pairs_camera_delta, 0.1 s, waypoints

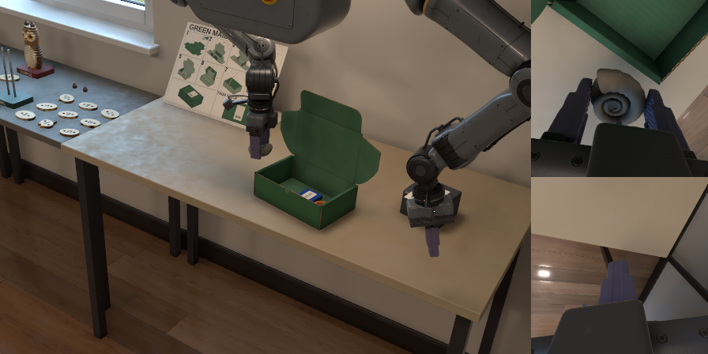R 379 164 1493, 17 92 36, 98 -12 -13, 0. L -15 -79 1841, -1 85 53, -32 50 -80, 58. Base. Camera 973, 5 -87 -50

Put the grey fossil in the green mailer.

R: position x=+0 y=+0 z=+0 | L: position x=+49 y=+21 z=-11 rotation rx=-0.4 ry=+14.7 rz=+9.6 grip=-9 | base forward=+0 left=+0 turn_left=+0.0
